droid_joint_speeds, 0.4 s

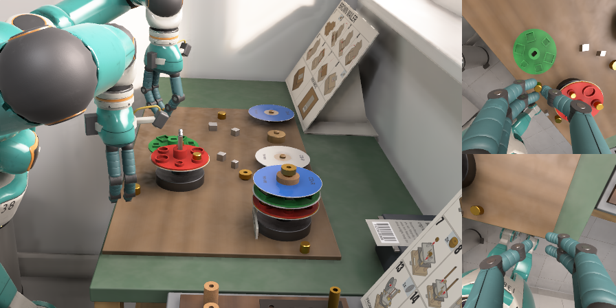R joints 138 59 -86 131 -70 79 -16, 347 -65 104, 1 0 -100, 42 -91 1, 19, tips 0 -19 146, 12 18 147, -12 17 146. L joints 108 95 -56 135 -69 96 36, 362 260 122, -1 3 -100, 84 -54 -3, 2, tips 0 11 145, 12 -11 147, -12 -6 146. Torso joints 352. Base. Camera 571 -882 567, -5 90 -43, 100 7 5

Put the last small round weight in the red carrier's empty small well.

[-0.07, 0.23, 0.02, 0.21, -0.02, -0.02, -0.09, 0.85, 0.000, 0.000, 0.000, 0.000, 0.000, 0.000, 0.000, 0.000, 0.000, 0.33, -0.92, -0.05, -0.45, -0.03, 0.30, 0.61, 1.00, 0.000, 0.000, 0.000, 0.000, 0.000, 0.000, 0.000, 0.000, 0.000, 0.000, 0.000, 0.000, 0.000]
